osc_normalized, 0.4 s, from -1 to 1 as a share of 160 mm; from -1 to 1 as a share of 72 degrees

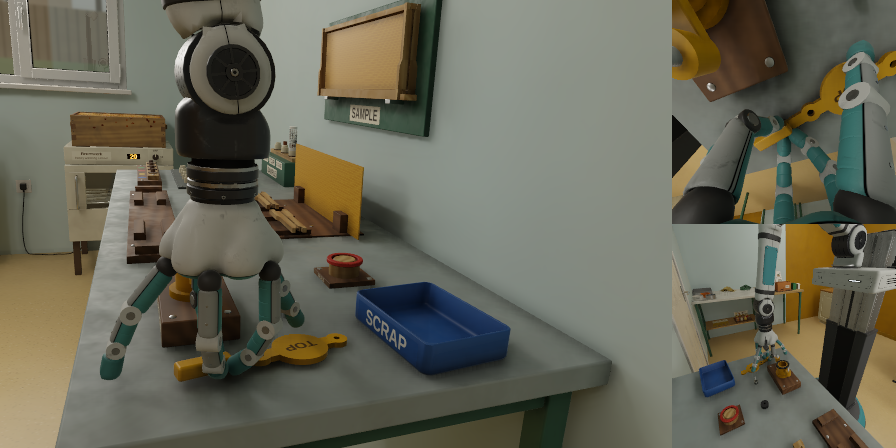R 484 -41 20, 0 -1 -100, 15 -99 1, 13, tips 0 -14 146, 100 -33 140, 8 12 146, -8 12 145, -89 -29 145. Base. Camera 371 -467 257, 45 86 -24, 89 -45 6

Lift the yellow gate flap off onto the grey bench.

[-0.002, -0.001, -0.023, 0.000, 0.000, 0.000, 1.00, 0.000, 0.000, 0.000, 0.000, 0.000, 0.000, 0.006, -0.007, 0.000, 0.000, 0.000, 0.000, 0.000, 0.000, 0.000, 0.000, 0.000, 0.000]
